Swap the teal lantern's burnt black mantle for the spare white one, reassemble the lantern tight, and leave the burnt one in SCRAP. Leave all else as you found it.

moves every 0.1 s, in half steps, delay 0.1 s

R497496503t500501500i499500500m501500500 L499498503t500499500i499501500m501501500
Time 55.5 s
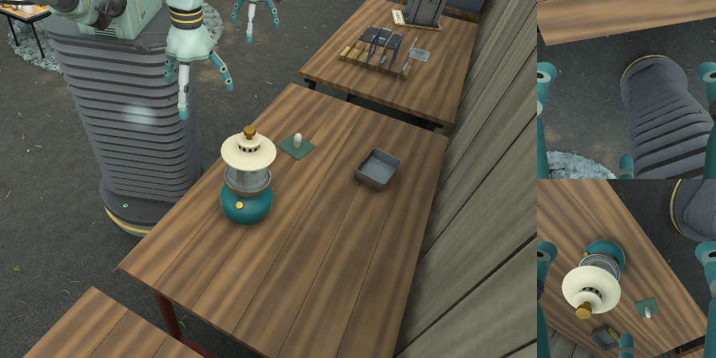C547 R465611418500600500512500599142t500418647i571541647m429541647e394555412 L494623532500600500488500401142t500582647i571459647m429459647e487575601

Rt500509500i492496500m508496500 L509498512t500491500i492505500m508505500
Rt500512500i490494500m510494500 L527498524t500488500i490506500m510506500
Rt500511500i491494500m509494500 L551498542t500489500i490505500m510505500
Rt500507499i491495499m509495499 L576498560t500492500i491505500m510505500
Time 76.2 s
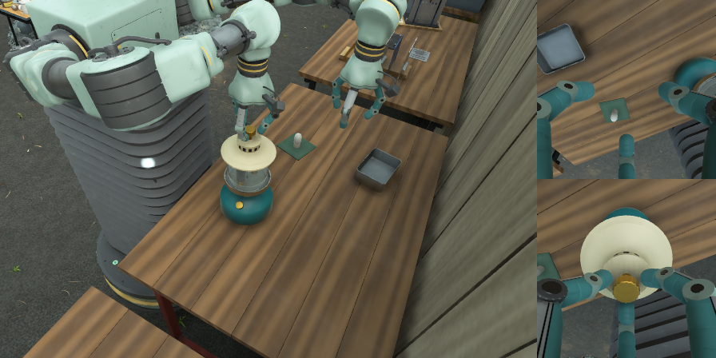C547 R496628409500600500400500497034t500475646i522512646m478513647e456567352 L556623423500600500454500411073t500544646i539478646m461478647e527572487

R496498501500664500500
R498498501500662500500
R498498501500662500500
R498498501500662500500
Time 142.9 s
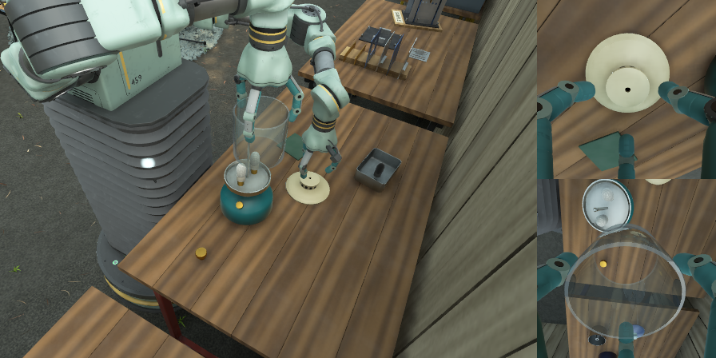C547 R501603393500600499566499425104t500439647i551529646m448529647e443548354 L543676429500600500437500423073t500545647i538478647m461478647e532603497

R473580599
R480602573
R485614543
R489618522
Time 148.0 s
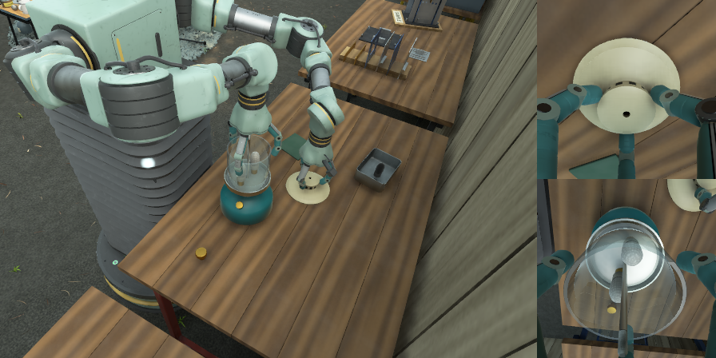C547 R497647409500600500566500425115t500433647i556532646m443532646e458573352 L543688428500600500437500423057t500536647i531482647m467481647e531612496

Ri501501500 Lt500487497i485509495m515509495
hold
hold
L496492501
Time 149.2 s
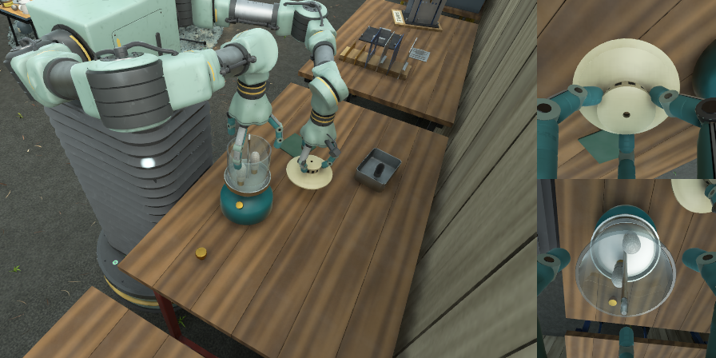C547 R496636407500600500566500425122t500431647i560534646m440534646e453565350 L540664427500600500437500423054t500535646i530482646m469482646e532595497

R430476390 L452348483
R422502380 L451350481
R422526380 L449350480e482416477
R423546384 L444354479e479418474
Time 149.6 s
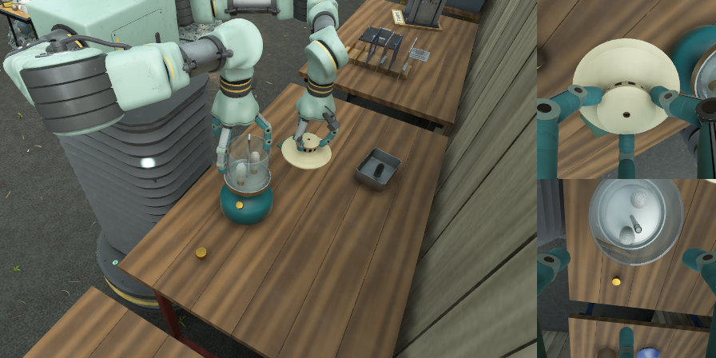C547 R488632393500600500566500425122t500431647i560534646m440534646e441563341 L534645425500600500437500423054t500535646i530482646m469482646e531585495

R432568394 L430362476
R438586404 L417376471500500500500
R445602416 L398396461
R452614429 L383416456
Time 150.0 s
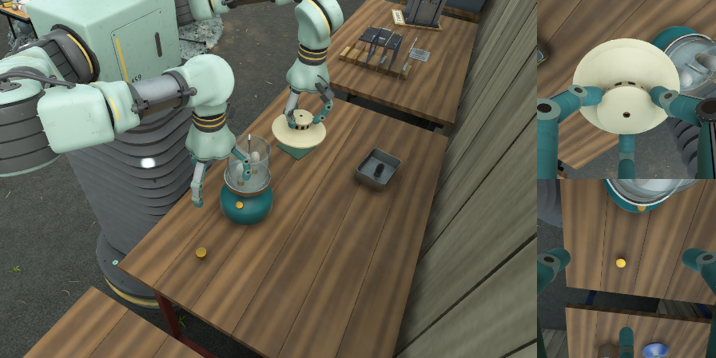C547 R477640376500600500566500425122t500431647i560534646m440534646e426569329 L525625421500600500437500423054t500535646i530482646m469482646e527572491

R462618444 L370436451
R470618458 L368460450
R481606475 L384500458
R488588487 L409542467
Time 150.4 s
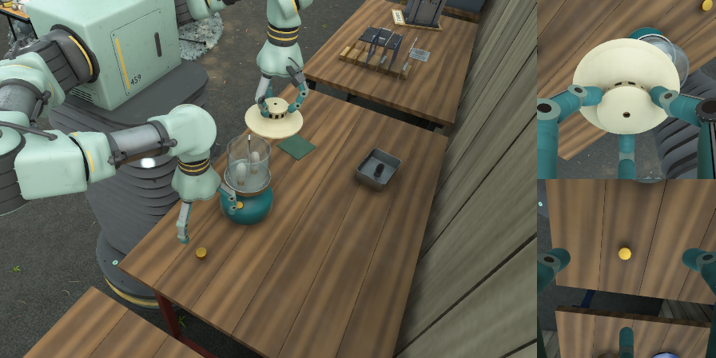C547 R471657366500600500566500425122t500431647i560534646m440534646e419580323 L508614414500600500436500423054t500535646i530482646m469482646e523565482

R495558498 L443570482
L471576492
L489556500
Li488509496
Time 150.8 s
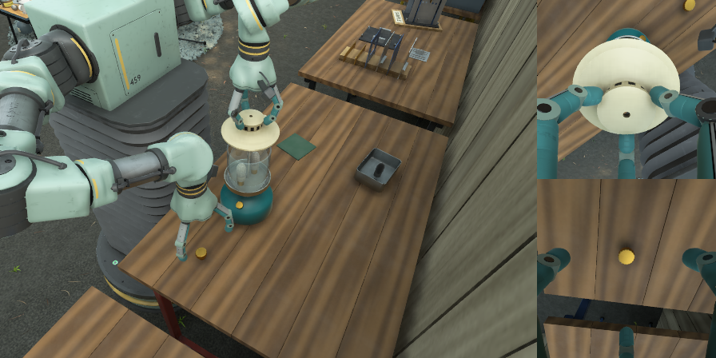C547 R470669364500600500566500425122t500431647i560534646m440534646e419587322 L497621409500600500437501423054t500535646i530482646m469482646e522570474

hold
hold
L497498503
hold
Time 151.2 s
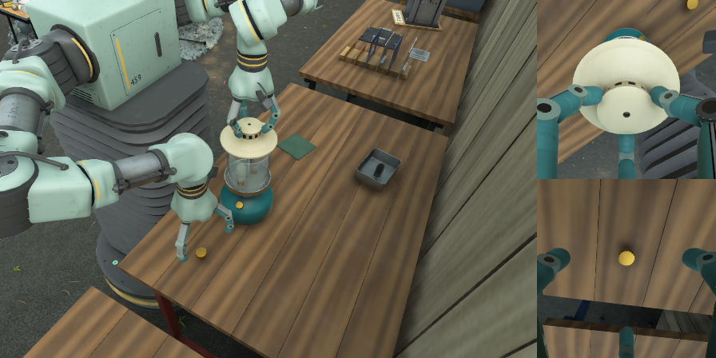C547 R470669364500600500566500425122t500431647i560534646m440534646e419587322 L496625409500600500437500423054t500535647i530483646m469482646e523572474

hold
hold
L500496504
R500496504
hold
L500496504
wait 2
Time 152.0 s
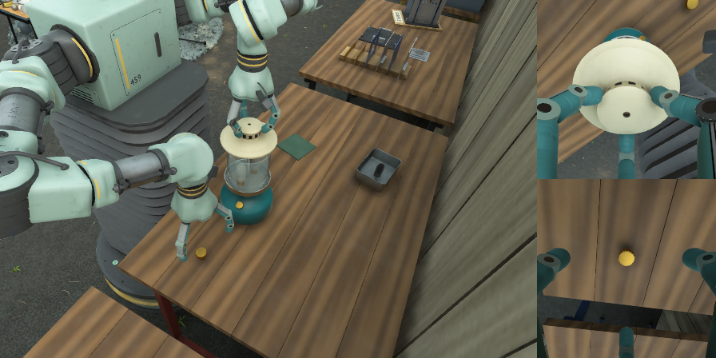C547 R470669365500600500566500425122t500431647i560534646m440534646e419587322 L496626409500600500436500423054t500535647i530483646m469482646e523573474

L499514503
L501530502
L501544502
L501546502
L501542502
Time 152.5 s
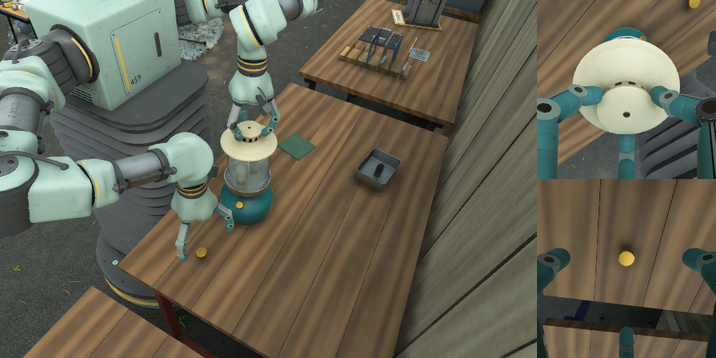C547 R470669365500600500566500425122t500431647i560534646m440534646e419587322 L496629409500600500436500423054t500535647i530483646m469482646e523575474

L499534503e507536497
L499522503e506528498
Le504520499
hold
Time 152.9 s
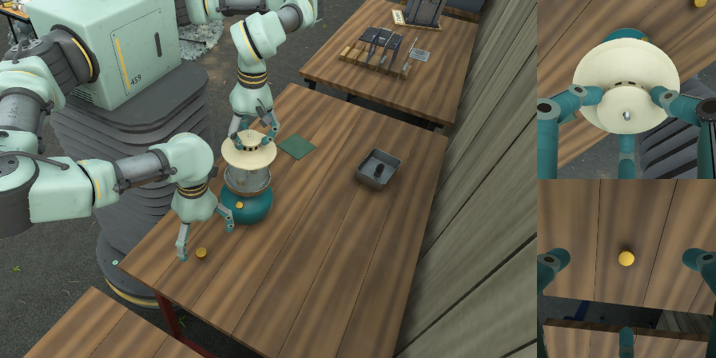C547 R470669365500600500566500425122t500431647i560534646m440534646e419587322 L497635409500600500436500423054t500535647i530483646m469482646e524580473

hold
hold
R501504502t500509500i492496500m508496500
R501512504t500513500i489494500m511494500
R500518504t500511500i489494500m511494500
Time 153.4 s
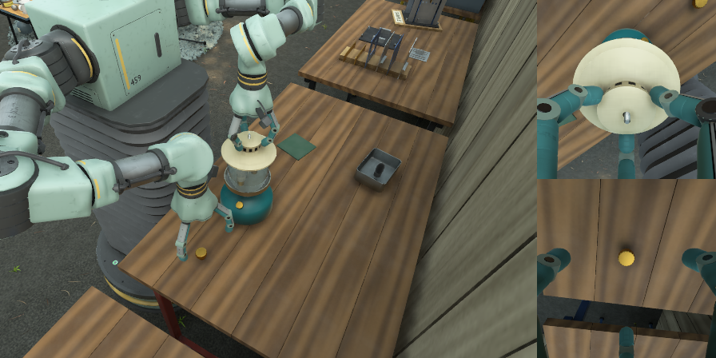C547 R470670365500600500566500425113t500436647i556532647m444532646e419588322 L497636409500600500436500423054t500535647i530483646m469482646e525581473

R500522504t500506500i489494500m511494500
R499522503t500503500i489494500m511494500
R499522503t500504500i489494500m511494500 Lm513509496
R499522503t500507500i490494500m510494500
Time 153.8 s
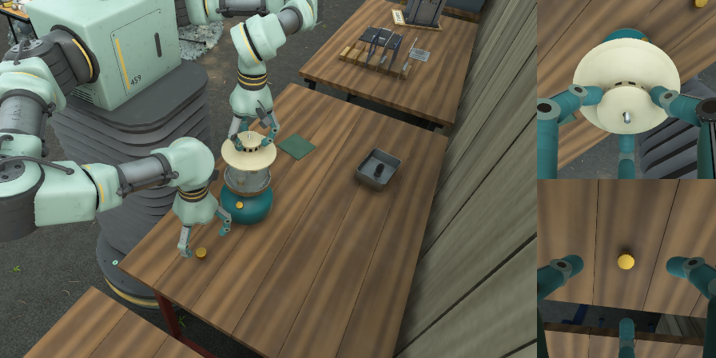C547 R470673365500600500566500425089t500444647i544526646m456526646e420589322 L497636409500600500437500423054t500535647i530483646m469482646e525581473

R499522503t500509500i490494500m510494500
R499522503t500510500i490494500m510494500
R499522503t500512500i490494500m510494500
R497522503t500512500i495497500m508495500
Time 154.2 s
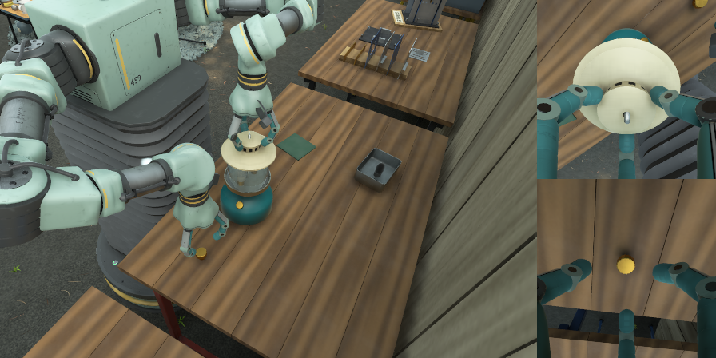C547 R470677365500600500566500425060t500456647i530518647m470518647e421592322 L497636409500600500436500423054t500535647i530483646m469482646e525580473

R499522503t500512500i496497500m504497500
R499522503t500506500i499499500m501499500
R499522503t500503499i493496498m506497498
R499522503t500503500i498499500m502499500
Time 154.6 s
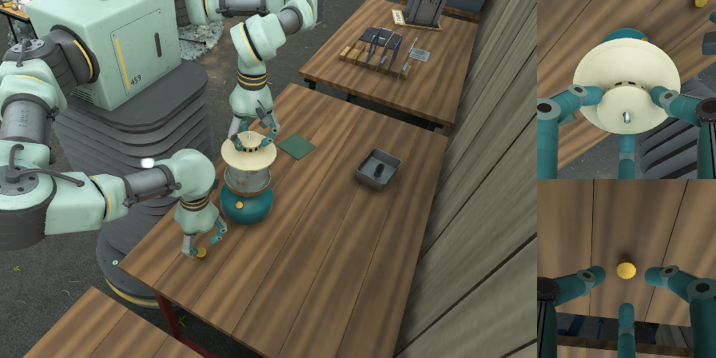C547 R470680365500600500566500425044t500468647i525515647m475514647e421594322 L497636409500600500436500423054t500535647i530483646m469482646e525580473

R499520503t500503499i498499499m503499499
R499520503t500507498i494496498m506496498
R499522503t500500501i500500501m499500500
R499522503t500503500i496498499m503498499
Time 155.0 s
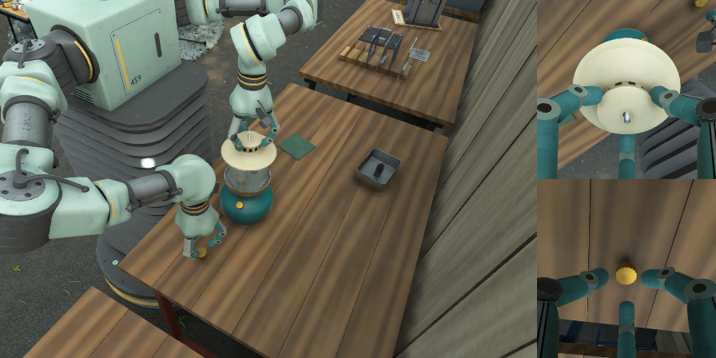C547 R470684365500600500566500425032t500473645i520511645m481511645e422597323 L497636409500600500436500423054t500535647i530483646m469482646e525580473

R499524503t500500501i504502502m496502502
R499530503i503502501
R499538503
R499532503
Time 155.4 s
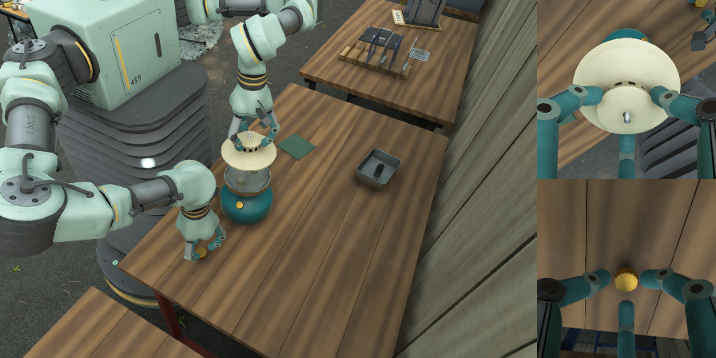C547 R470688365500600500566500425035t500473646i522512646m478512646e423599323 L497636409500600500436500423054t500535647i530483646m469482646e525580473

Rm499501500
hold
hold
hold
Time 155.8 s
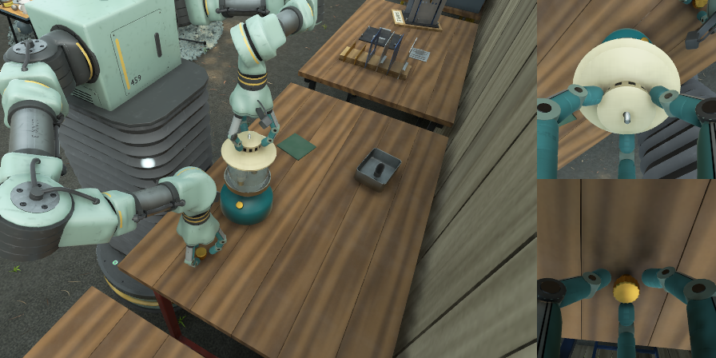C547 R470692365500600500566500425038t500473646i523513647m477513647e423601323 L497636409500600500436500423054t500535647i530483646m469482646e525580473

Rt500504500i496498500m504498500 Lt500491498i490507497m510506498
Rt500505500 Lt500497499i497502499m503502499
Rt500505500i496497500m504497500 Lt500501500i501500500m499500500
Rt500505500i496497500m504497500 Lt500502500i502499500m498499500
Rt500505500i496497500m505497500 Lt500503500i503499500m498499500
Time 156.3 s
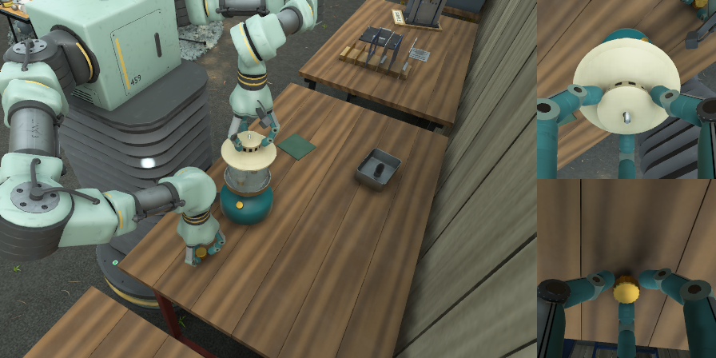C547 R470692365500600500566500425028t500479646i519511647m480511647e423602323 L497636409500600500436500423057t500536647i531482646m467482646e525580473

Rt500505500i495498500m505497500 Lt500504500i503498500m497498500
Rt500501499i498499499m502499499 Lt500507500i506496500m494496500
Rt500505497i493496496m507496496 Lm496497500
Rt500509495i488493493m512493493 Li504498500
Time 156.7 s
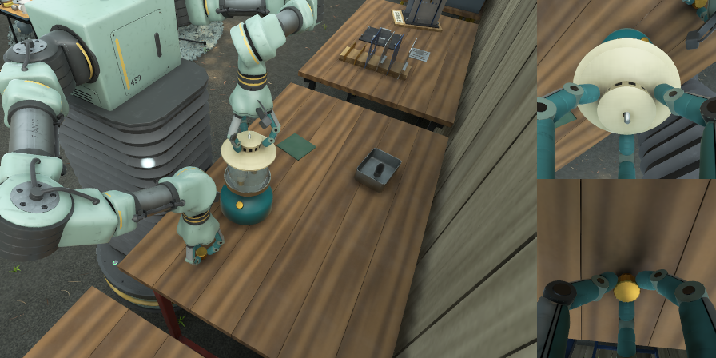C547 R470692365500600500566500425024t500481647i517510647m482510648e423601323 L497636409500600500437500423066t500541647i535480646m464480646e525580473

Rt500511495i486492492m514491492
R499492503i487493493
R499472503t500509497i489494495m511493495
R499446503t500507497i491496496m509494495 L499492503
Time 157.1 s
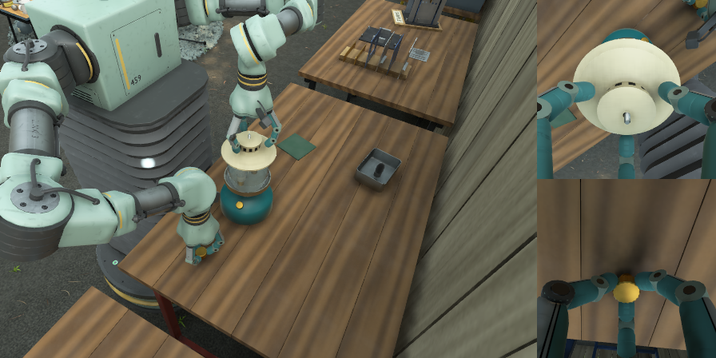C547 R470692365500600500566500425022t500481646i516509646m483510646e423601323 L497636409500600500436500423072t500544647i538478646m462478646e525580473

R501410502e490440497 L500472504
R500380504 L504450505
R503360507500498500500 L524422506
R505350513501494502500 L551408508
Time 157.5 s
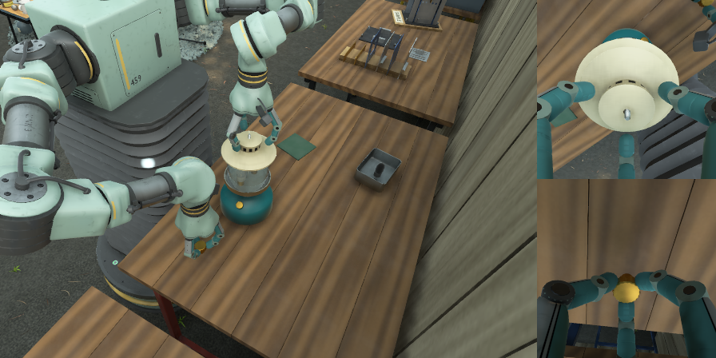C547 R470682365500600500566500425022t500481646i516509646m483510646e422595322 L497633409500600500436500423072t500544647i538478646m462478646e524579473

R513352527501486502500t500508497i490494495m511493495 L584416511
R521356541501476502500t500509496i488494494m513493494 L614436515
R533366560500464500500t500510495i487493493m514492493 L632458518
R542376572498456501500 L643470518
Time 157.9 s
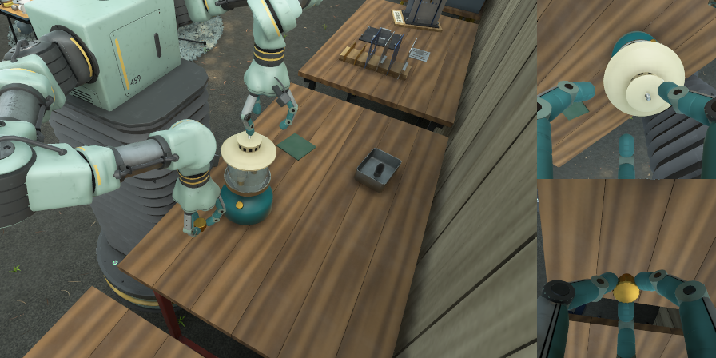C547 R472661367500600500570500428022t500481646i516509646m483510646e421582324 L506621410500600500437500423072t500544647i538478646m462478646e523570478

R545382581498452501500t500510496i487493494 L646476519
R547386585500450500500 L646476519
R548390587500448500500 L646478519
R548398588500448500500 L640478517
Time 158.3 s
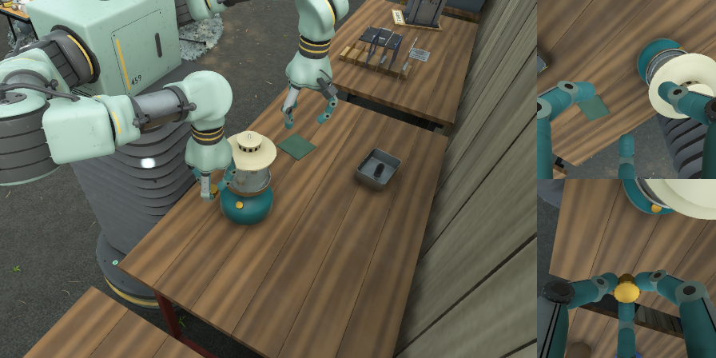C547 R478643378500600500584500446022t500482646i516509646m483510646e429569331 L528618412499600500437500423072t500544647i538478646m462478646e523567482

R552410591500448500500 L623480516
R556424596500448500500 L598484513
R559444604500448500500 L562488510
R559462605500450500500 L533492506
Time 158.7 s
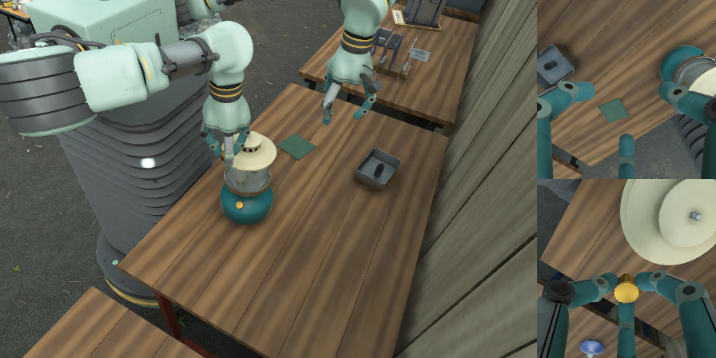C547 R486629391500600499595500470022t500482646i516509646m483510646e438560341 L548615414499600500437500423072t500544647i538478646m462478646e522565480

R554478597500456500500
R545490581500464500500t500508496i489494494m511492494
R529496555502476499500t500507497i491495496m509493496
hold
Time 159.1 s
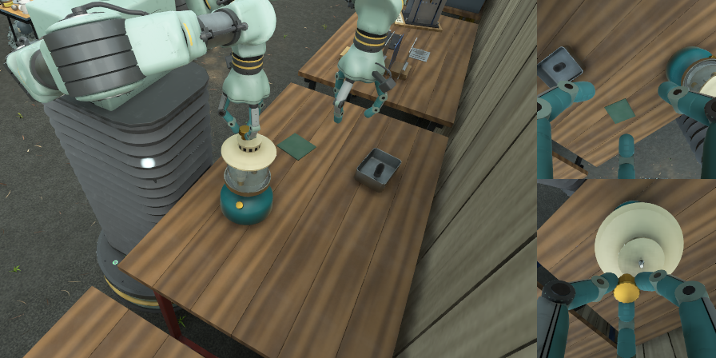C547 R495624407499600499600501496022t500481646i516509646m483510646e451556355 L552614415500600500436500423072t500544647i538478646m462478646e521565478

Rm510494496
Rm510494495
hold
hold
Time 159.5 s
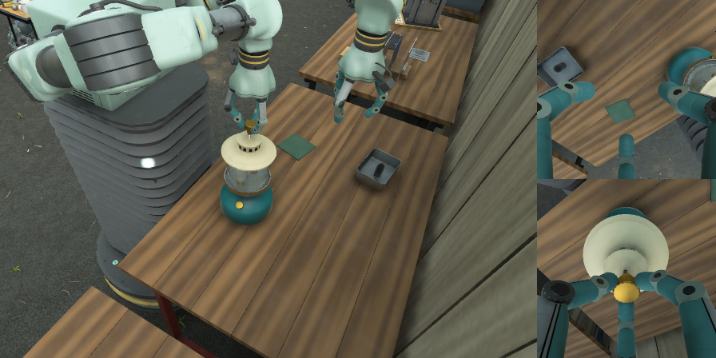C547 R497624409500600500600500500022t500481646i516509646m483510647e452557356 L552614415500600500436500423072t500544647i538478646m462478646e521565478

hold
hold
R497500499 L496498501
L496500500
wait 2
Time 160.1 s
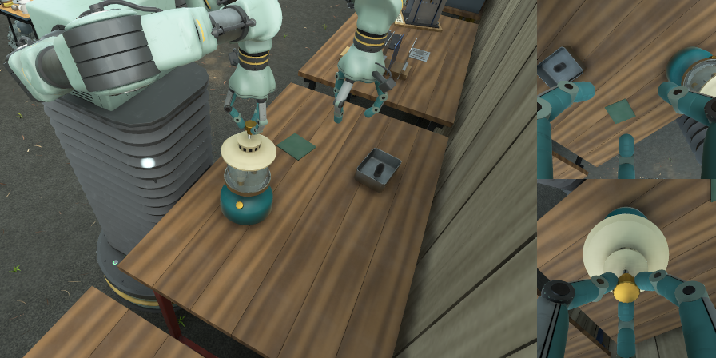C547 R497625409500600500600500500022t500481646i516509646m483510647e452557355 L552614415500600500437500423072t500544647i538478646m462478646e522565478

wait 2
R496498501500492500500
R496500500500482500500
R494502500500472500500
R494504500500466500500
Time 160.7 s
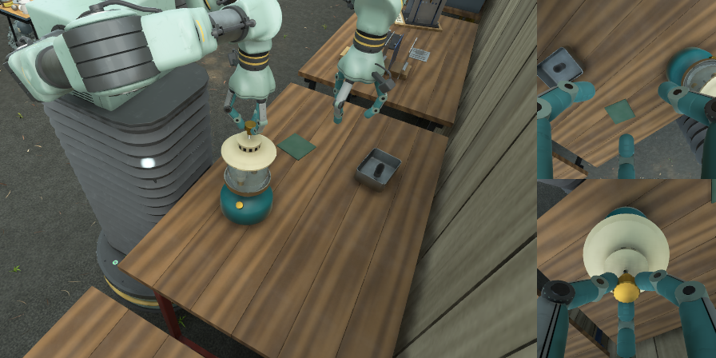C547 R497625409500600500600500502022t500481646i516509646m483510647e452557355 L552614415500600500436500423072t500544647i538478646m462478646e521565478

R494506502500470500500
R496508501
R498510501
R498510501500496500500
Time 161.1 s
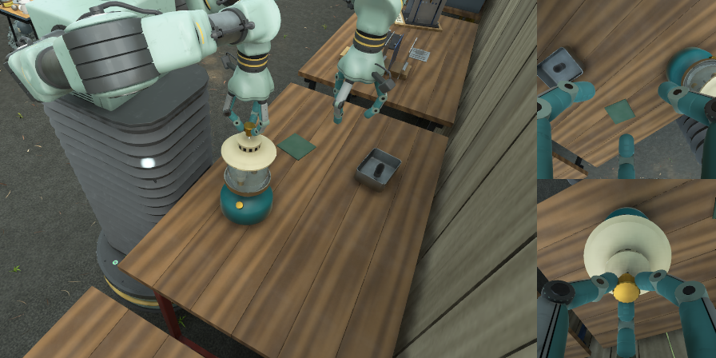C547 R496626409500600500598500518022t500481646i516509646m483510647e452558355 L552614415500600500436500423072t500544647i538478646m462478646e521565478

R498508501
hold
hold
hold
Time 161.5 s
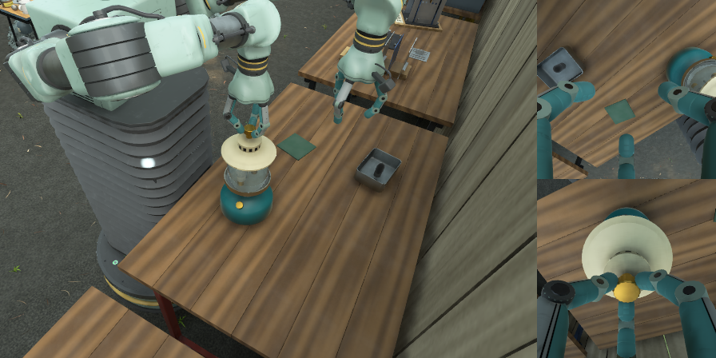C547 R496628409500600500598500520022t500481646i517509646m483510646e453558355 L552614415500600500436500423072t500544647i538478646m462478646e521565478

R498498501500516500500t500508497i490495495m510493495
R498498501500538500500i489494494
R498498501498576501500m511492494
R497498499498612501500t500509496
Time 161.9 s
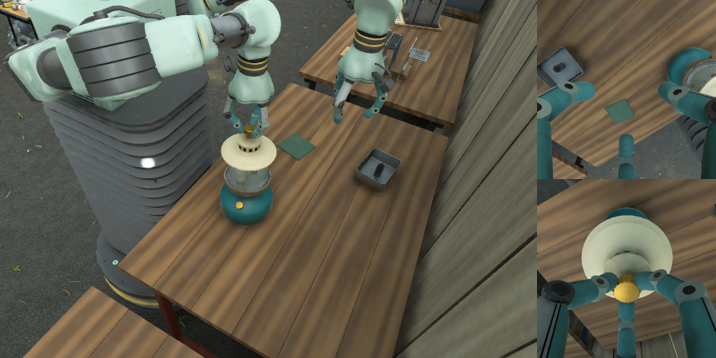C547 R496628409500600500599500510022t500481646i517509646m483510646e453558355 L552614415500600500436500423072t500544647i538478646m462478646e521565478

R497498499497638499500
R497498499499650498500
R497498499499656498500t500510496i487494494m512491494
R497498499499658498500t500511495i485493493m513490493
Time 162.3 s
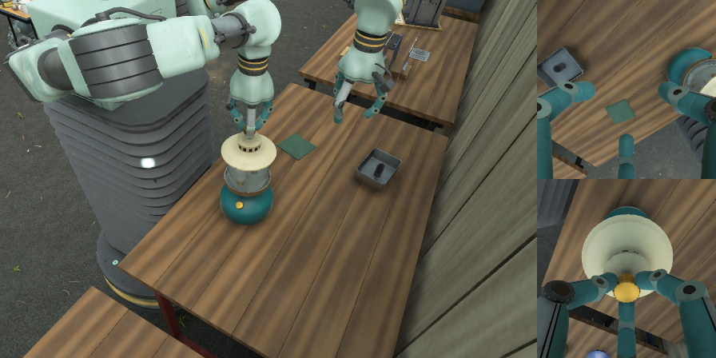C547 R496628409500600499585500447022t500481646i517508646m483510646e453559355 L552614415500600500437500423072t500544647i538478646m462478646e521565478

R497498499500660500500t500513494i483493492m515489492
R497498499500660500500
R497498499500660500500
R496498500499658498500
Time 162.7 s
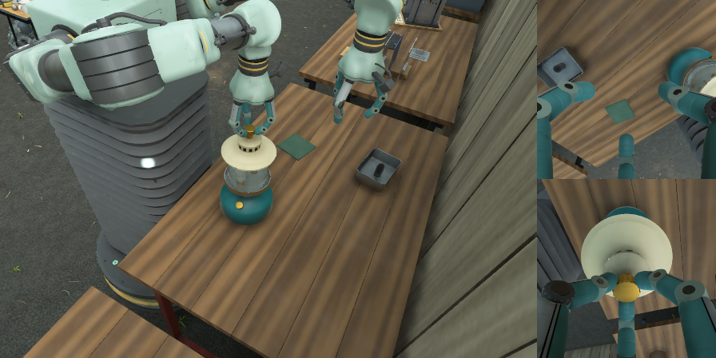C547 R496628409499600500509500400021t500481646i516508646m484509646e454561354 L552614415500600500436500423072t500544647i538478646m462478646e521565478

R496498500499658498500
R496498500500658500500
R496498500500660500500t500512495i485494493m513490493e504508499
R496498500500660500500t500513494i484493492m515490492
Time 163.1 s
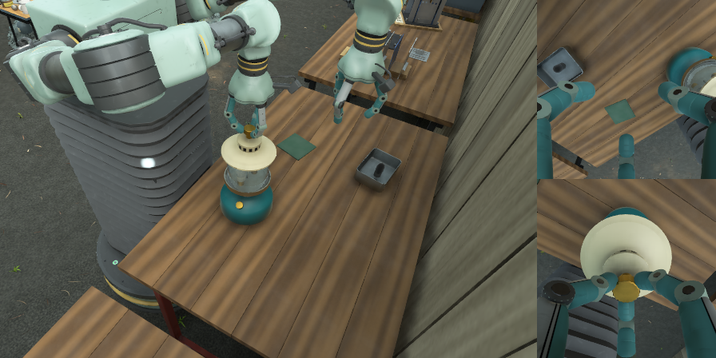C547 R496628409500600500443500418021t500481646i516508646m483509646e454562353 L552614415500600500436500423072t500544647i538478646m462478646e521565478

R496498500498660501500
R496498501498660501500m515490491
R496498501500660500500
R496498501500660500500
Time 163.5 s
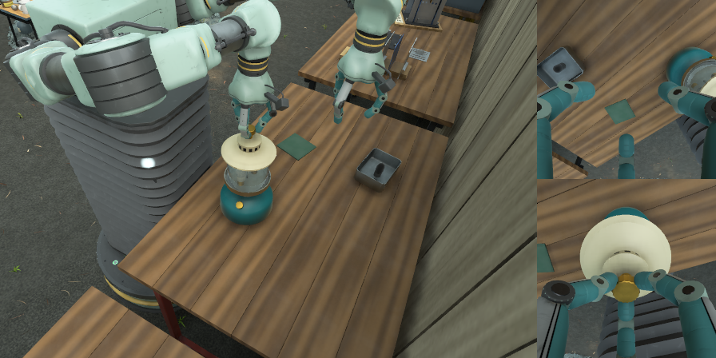C547 R496628409500600500401500486021t500481646i516508646m483509646e454563353 L552614415500600500436500423072t500544647i538478646m462478646e522565478

R496498501500658500500
R498498501500658500500t500512495i486494493m513490493
R498498501498658501500t500513494i484494492m515489492
R498498501498660501500
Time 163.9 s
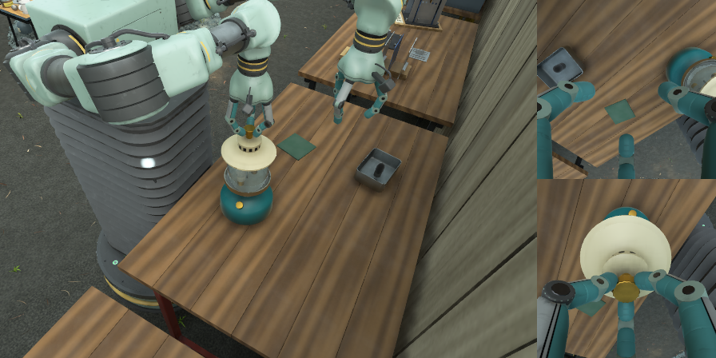C547 R496628409500600500428500569021t500481646i516508646m483509647e455565352 L552614415500600500436500423072t500544647i538478646m462478646e522565478

R498498501498660501500m515489491
R498498501500660500500i485493492
R498498501499660498500
R498498501499658498500
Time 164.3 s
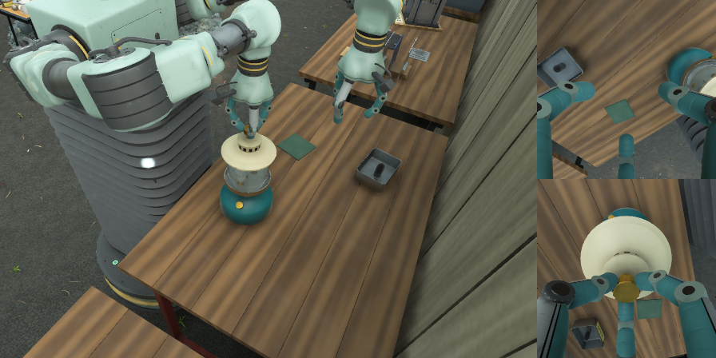C547 R496628409499600500491500600021t500482646i516509646m483509646e456567352 L552614415500600500436500423072t500544647i538478646m462478646e522565478

R498498501500658500500
R497498499500652500500
R497498499500614500500
R497498499500570500500
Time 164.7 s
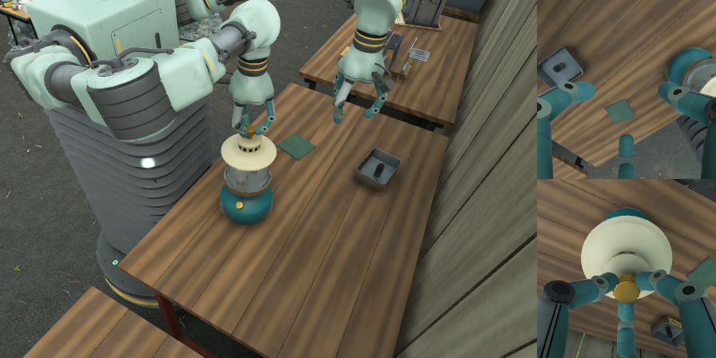C547 R496628409500600500570500571021t500482646i516509646m483509646e457571351 L552614415500600500436500423072t500544647i538478646m462478646e522565478

hold
R497498499500512500500
hold
hold
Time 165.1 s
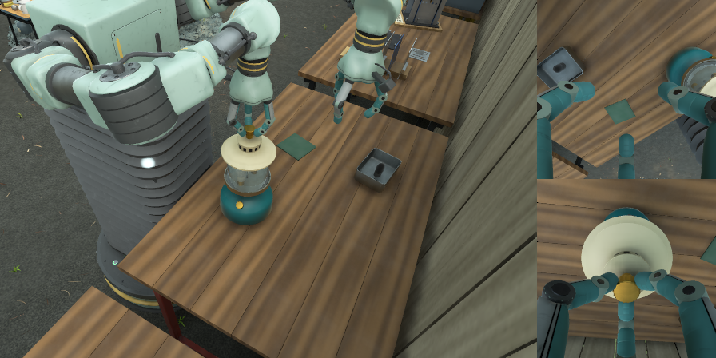C547 R496628409500600500580500560021t500482646i516509646m483509646e457572351 L552614415500600500436500423072t500544647i538478646m462478646e522565478

hold
R497498499500498500500t500509496i488494494m511491494
R497498499500492500500t500503498i496498498m504497498
R498498501500474500500t500499500i501500500m499500500
R498498501500452500500t500498500i502501500m498501500
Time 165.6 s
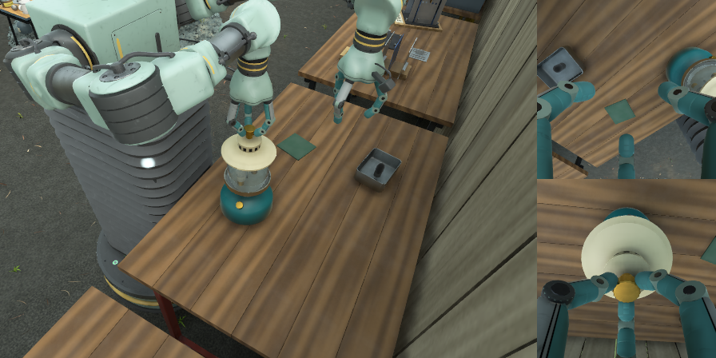C547 R496628409500600500578500563024t500481646i518509647m482510647e457572351 L552614415500600500436500423072t500544647i538478646m462478646e522565478

R498498501500416500500t500497500i502501500m497501500
R498498501500384500500t500496500i503501500m497502500
R498498501500360500500t500497500i502501500
R498498501500348500500
